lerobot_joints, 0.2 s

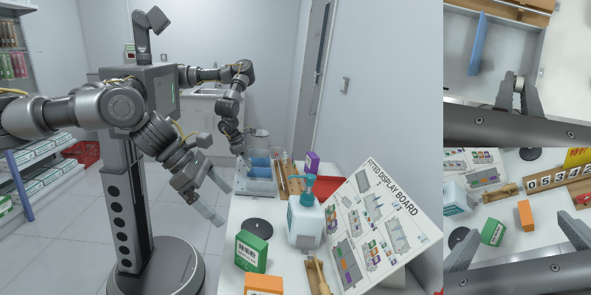R joints 65 97 -57 122 -56 -12 -67, 473 -551 290, 70 0 -72, 0 -100 0, 110. L joints 99 -5 -120 109 -71 -26 28, 500 24 111, 47 2 -88, 5 -100 0, 11. Torso joints 789. Base. Camera 544 -998 607, -15 91 -38, 99 17 1
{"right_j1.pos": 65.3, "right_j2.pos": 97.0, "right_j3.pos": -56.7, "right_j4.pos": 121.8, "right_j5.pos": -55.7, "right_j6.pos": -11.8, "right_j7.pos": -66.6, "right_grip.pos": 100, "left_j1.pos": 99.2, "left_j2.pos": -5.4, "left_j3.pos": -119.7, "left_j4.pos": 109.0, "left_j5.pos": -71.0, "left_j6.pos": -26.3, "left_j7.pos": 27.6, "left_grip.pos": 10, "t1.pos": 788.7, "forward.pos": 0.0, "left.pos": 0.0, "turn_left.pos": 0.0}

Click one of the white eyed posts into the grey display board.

{"right_j1.pos": 65.4, "right_j2.pos": 96.8, "right_j3.pos": -56.4, "right_j4.pos": 121.8, "right_j5.pos": -56.2, "right_j6.pos": -11.8, "right_j7.pos": -66.5, "right_grip.pos": 100, "left_j1.pos": 97.9, "left_j2.pos": -11.6, "left_j3.pos": -119.4, "left_j4.pos": 107.6, "left_j5.pos": -73.2, "left_j6.pos": -25.7, "left_j7.pos": 33.2, "left_grip.pos": 0, "t1.pos": 787.8, "forward.pos": -0.2, "left.pos": 0.0, "turn_left.pos": 0.0}
